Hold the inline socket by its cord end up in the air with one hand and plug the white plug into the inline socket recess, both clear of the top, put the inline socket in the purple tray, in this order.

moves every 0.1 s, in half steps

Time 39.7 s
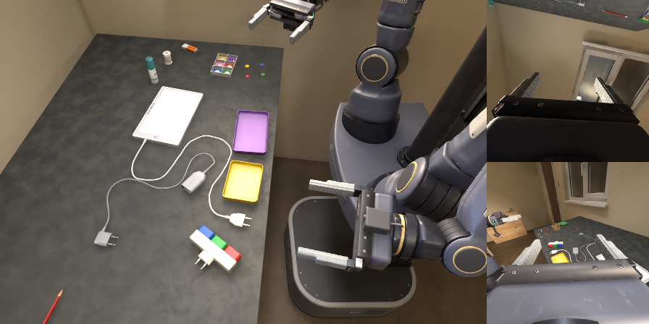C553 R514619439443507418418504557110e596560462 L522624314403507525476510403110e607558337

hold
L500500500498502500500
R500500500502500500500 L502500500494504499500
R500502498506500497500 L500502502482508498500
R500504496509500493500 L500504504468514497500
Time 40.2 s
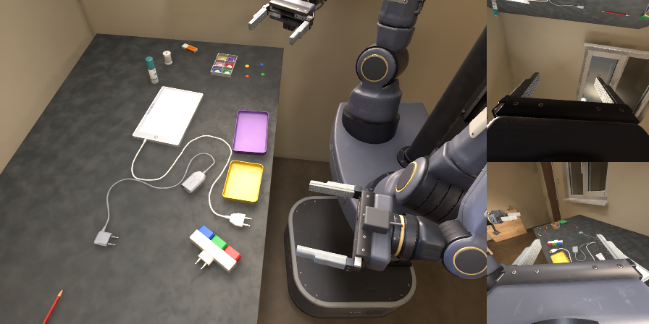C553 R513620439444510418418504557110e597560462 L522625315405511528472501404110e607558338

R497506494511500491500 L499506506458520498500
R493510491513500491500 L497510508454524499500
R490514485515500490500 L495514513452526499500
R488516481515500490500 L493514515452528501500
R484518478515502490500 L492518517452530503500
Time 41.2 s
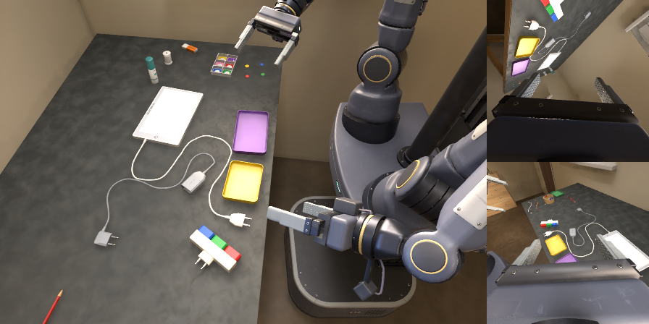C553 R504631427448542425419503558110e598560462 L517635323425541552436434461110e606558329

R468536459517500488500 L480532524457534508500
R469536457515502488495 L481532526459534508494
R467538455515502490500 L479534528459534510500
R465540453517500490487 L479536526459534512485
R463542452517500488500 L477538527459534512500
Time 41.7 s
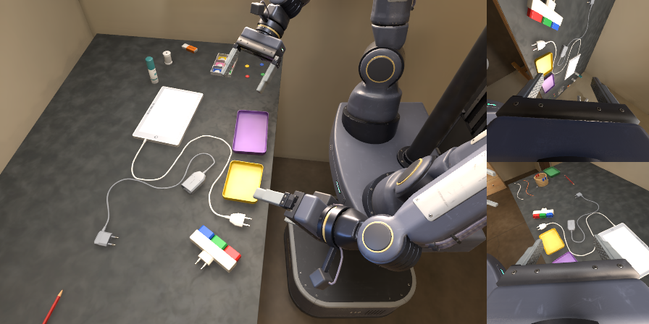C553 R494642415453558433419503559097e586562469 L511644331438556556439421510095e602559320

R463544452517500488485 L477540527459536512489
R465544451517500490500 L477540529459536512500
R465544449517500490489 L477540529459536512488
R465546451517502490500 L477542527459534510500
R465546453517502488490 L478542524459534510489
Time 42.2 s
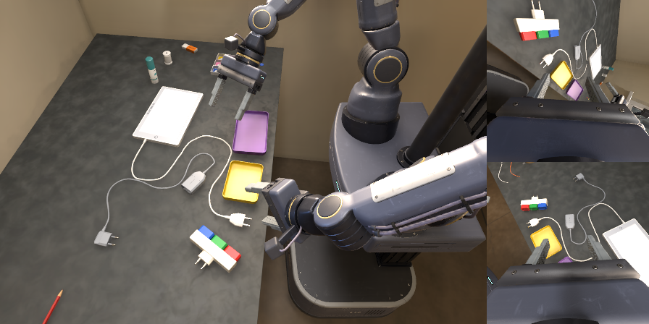C553 R484654401460572443420502559068e565566468 L504656338449570550459429557066e592561309

R467544457517502488500 L480540522459536510500
R470542459517500490493 L480540520459536508491
R470544461517500490500 L480540520459536508500
R472542465515502490496 L482538520460536506496
R476540466515502490500 L484538518458538506500
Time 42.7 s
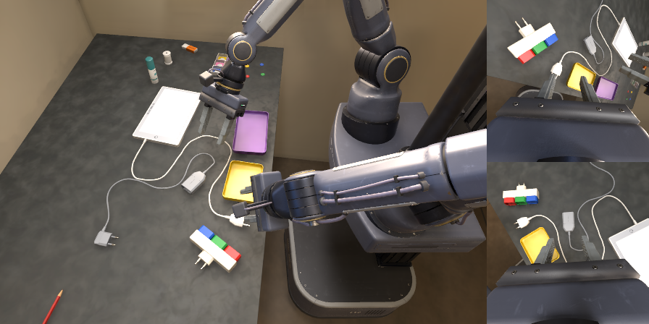C553 R475666391467583455420501560053e549568451 L498667344459583537489455589048e579565302

R479540468515500490500 L485538514458538504500
R479538472515500490500 L489536511460538502500
R481536476515500492500 L489534509462538500500
R484536478511500493500 L491536509464532500500
R486540479510500495500 L491538507464522500500e444504544
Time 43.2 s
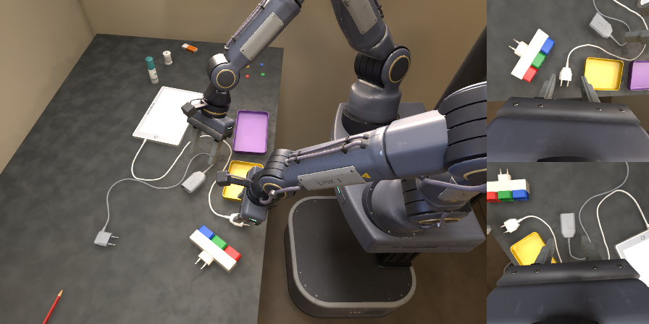C553 R470677384475591466420500560053e539573434 L495677346467593518520488597048e564566309

R488540483506500495500 L493538507470514501500e451504547
R491534487 L494534503482504502500
R495526494 L496524502492500501500
R500514498 L500514502
R502504500
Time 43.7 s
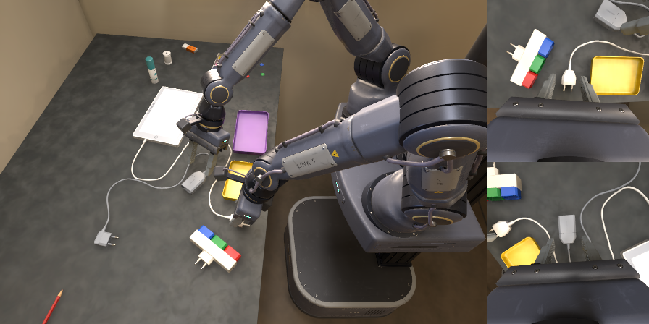C553 R468684381476591467420501560053e534579429 L493684347467594509524500597048e555567318

hold
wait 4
R504498502 L502498502
hold
hold
L502500502
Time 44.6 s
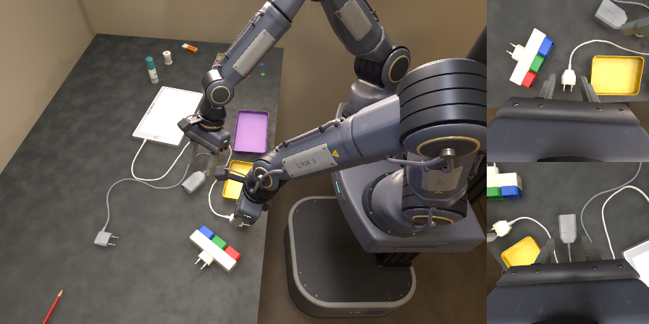C553 R468684381476591467420501560053e534578429 L493684347467594509524499597048e555567318

R500506498500502500500 L500508504
R499518494 L499518506
R499530494500502502500 L497528506
R500536496 L499536506
R502532498500502500500 L500534504
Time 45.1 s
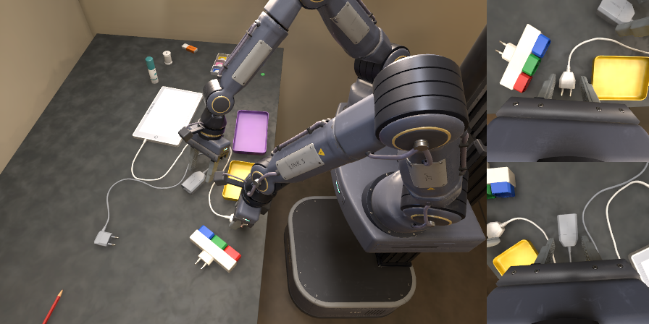C553 R468691380475591468421500561053e531581427 L493691348467594509524499597048e549569322

R502524500 L500524502
R502512500 L500514500
R502508500
L502502500
hold
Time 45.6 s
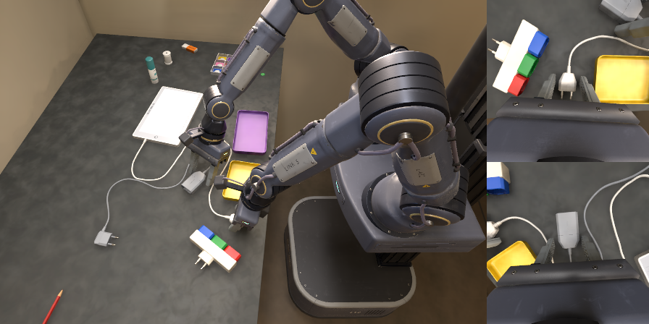C553 R468694380475591468421500562053e529584426 L492694348467594509524499597048e546570326

hold
R502498502500500500460 L502498502500500502460
R502498502500500500460 L502498502500500502460
R502498500500500500460 L502498502498500500460
hold
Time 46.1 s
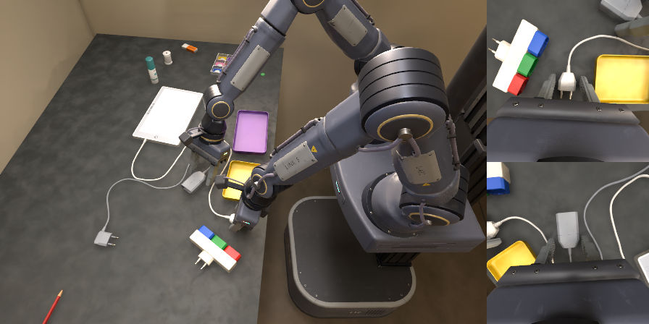C553 R468694380475591468421500562045e529583426 L493694349466594508524500597044e546570327

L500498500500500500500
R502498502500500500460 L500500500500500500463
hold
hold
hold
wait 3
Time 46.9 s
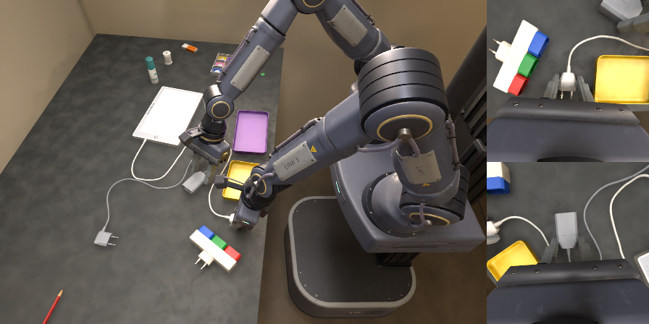C553 R468694380475592468421500562039e529583426 L492694348467594508524500597034e546570327

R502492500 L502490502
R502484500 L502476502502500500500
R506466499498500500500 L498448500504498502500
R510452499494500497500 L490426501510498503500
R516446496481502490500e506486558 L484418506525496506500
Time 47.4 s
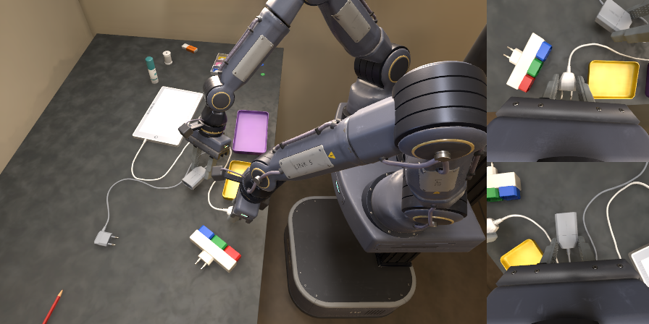C553 R469686379477591465421504562039e532580428 L491682349465593513523495597035e553568318

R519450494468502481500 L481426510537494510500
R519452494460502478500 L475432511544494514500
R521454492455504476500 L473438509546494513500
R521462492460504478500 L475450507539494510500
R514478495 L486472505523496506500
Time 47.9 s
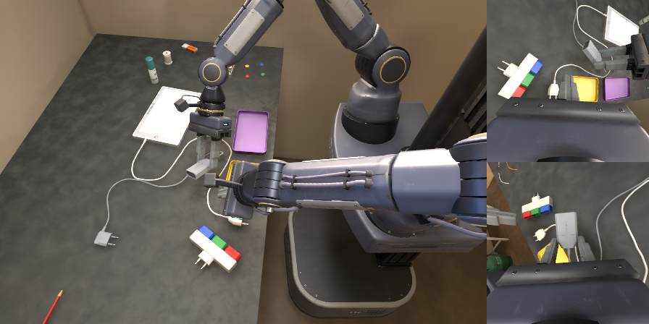C553 R474675377491577437428539557039e530582449 L484666351455579542519463591000e565571297

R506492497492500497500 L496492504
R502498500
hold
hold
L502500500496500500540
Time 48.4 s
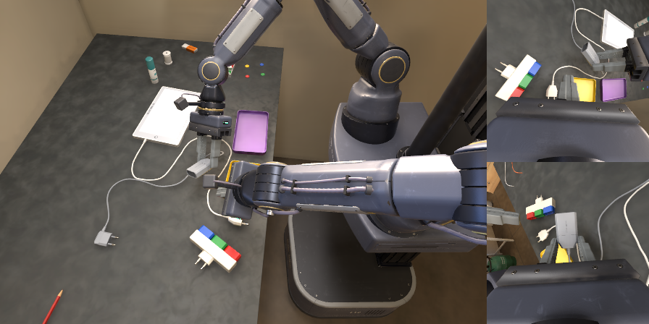C553 R474675377492576435427540556039e530583451 L484666351455579542519462590000e565572296

L504502500492500499540
L512510499481502494540
L520522496471504491540
L527538493465504490532
L533550491463504490500
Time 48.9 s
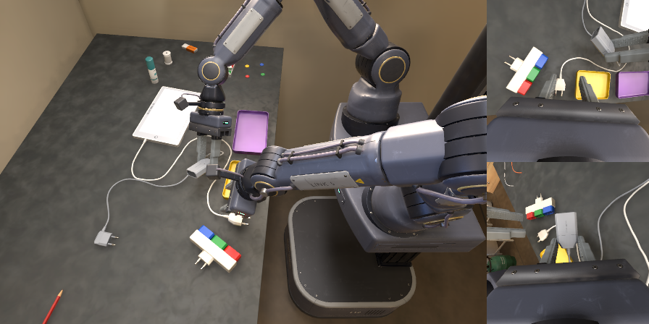C553 R474675377492576435428540556039e530583451 L488673350461589525520482596048e562568306

R502498500 L531552491465504492500
L525546493469504493500
L516538496479502494500
L510528497490500497500
L506520499
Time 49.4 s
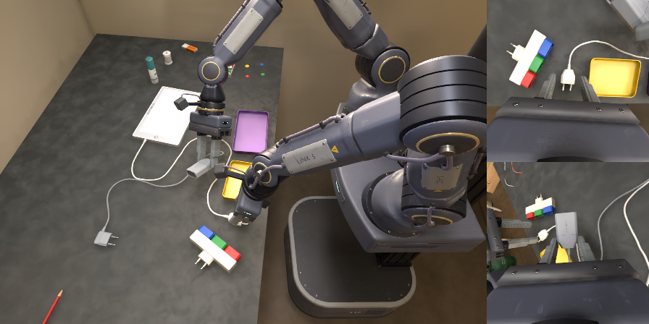C553 R474675377492576435428540556039e530583451 L493684348466594507521500598048e555567319

L504508502
L502502500
hold
hold
hold
L498508502
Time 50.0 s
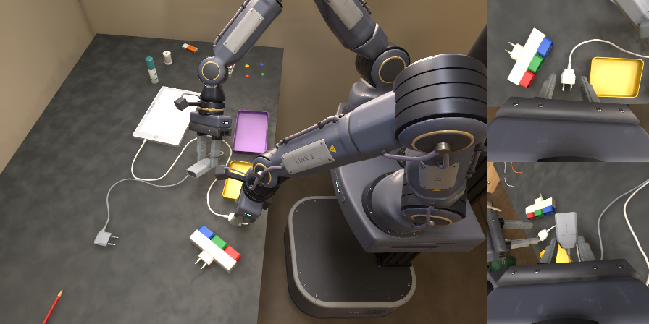C553 R474675377491576435428540556039e530583451 L493685348466594507521500598048e554567320

L496518502
L494528503
L496534502
L498532502
L500524500
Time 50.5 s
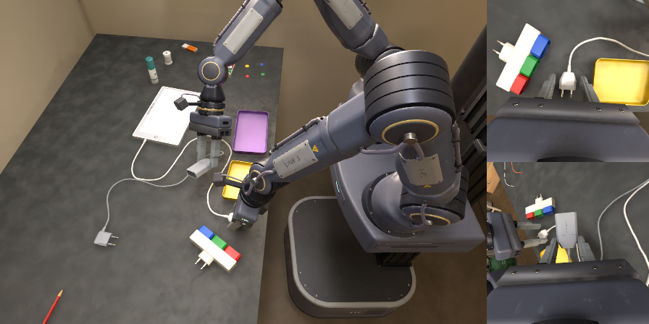C553 R474675377492576435428540556039e530583451 L491692349466594508521500598048e547570325

L502514500
L502506500
hold
L502500500
L502500500500500500460
L502500500500500500460
